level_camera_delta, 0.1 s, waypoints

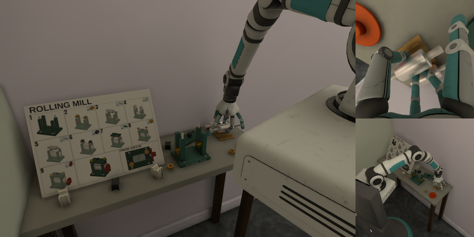R 230 510 896, -4 99 10, -34 -10 93, 31, tips 0 -32 146, 100 -33 140, 8 17 145, -9 17 145, -89 -29 145. Base. Camera 1364, 0 46 89, 100 0 0

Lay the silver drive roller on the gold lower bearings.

R485432486516504503486t500532481i500500500m495473485r505475486l500500500 B500500500
